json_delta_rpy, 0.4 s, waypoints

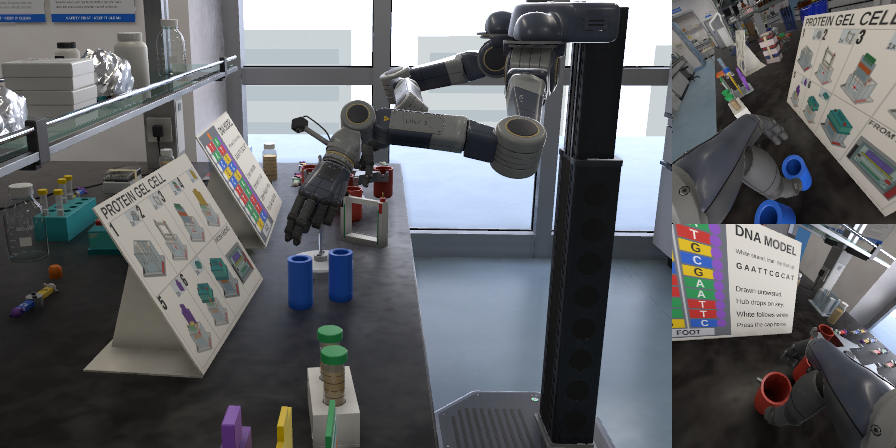R 474 -49 112, 24 19 -95, 77 -63 7, 73, tips 15 2 124, 24 90 125, 6 91 125, -10 40 66, -22 39 59. L 557 546 147, 32 -1 -95, -21 -98 -6, 63, tips 15 -8 125, 23 -86 125, 6 -86 125, -10 -40 66, -22 -39 59. Base. Camera 434 1859 545, 4 -96 -28, -100 -4 0

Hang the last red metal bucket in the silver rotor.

{"right": {"position": {"x": 0.8, "y": 0.7, "z": -7.5}, "rotation": {"roll": -0.1, "pitch": 0.1, "yaw": 0.4}, "thumb": {"thumb_x": -0.1, "thumb_y": 0.4, "thumb_z": 0.0}, "index": {"index_x": -0.1, "index_y": -0.2, "index_z": 0.0}, "middle": {"middle_x": 0.0, "middle_y": -0.1, "middle_z": -0.1}, "ring": {"ring_x": 0.0, "ring_y": 0.1, "ring_z": -0.2}, "little": {"little_x": 0.9, "little_y": 0.1, "little_z": -0.8}}, "left": {"position": {"x": -1.8, "y": 2.6, "z": -24.7}, "rotation": {"roll": 0.4, "pitch": 0.1, "yaw": 2.5}, "thumb": {"thumb_x": 0.1, "thumb_y": 0.3, "thumb_z": 0.0}, "middle": {"middle_x": 0.0, "middle_y": 0.1, "middle_z": 0.6}, "ring": {"ring_x": -0.1, "ring_y": -0.2, "ring_z": -0.7}, "little": {"little_x": 0.3, "little_y": 0.0, "little_z": -0.6}}, "base": {"forward": 0.0, "left": -0.1, "turn_left": 0.0}}
